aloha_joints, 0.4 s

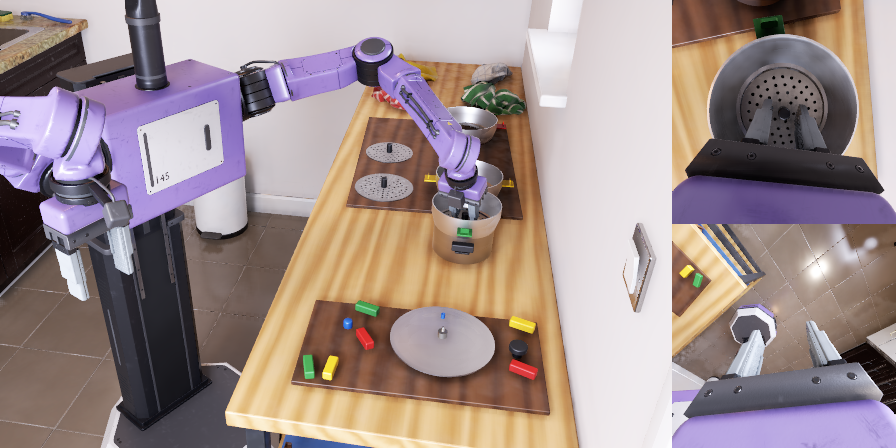R joints 161 50 30 85 85 121 -31, 483 -399 358, -1 0 -100, 8 -100 0, 60. L joints 113 54 50 85 -62 -103 -21, 540 452 96, -7 40 -91, 99 17 0, 34. Torso joints 734. Base. Camera 1181 -736 871, -56 64 -52, 75 66 0
[1.975, 0.950, 0.878, 1.483, -1.082, -1.799, -0.360, 0.36, 2.804, 0.881, 0.523, 1.486, 1.492, 2.106, -0.548, 0.64, 0.734, 0.000, 0.000, 0.000]

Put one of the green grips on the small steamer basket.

[2.089, 0.953, 0.902, 1.497, -0.960, -1.965, -0.315, 0.36, 2.802, 0.881, 0.524, 1.485, 1.492, 2.105, -0.548, 0.64, 0.735, 0.000, 0.000, 0.000]
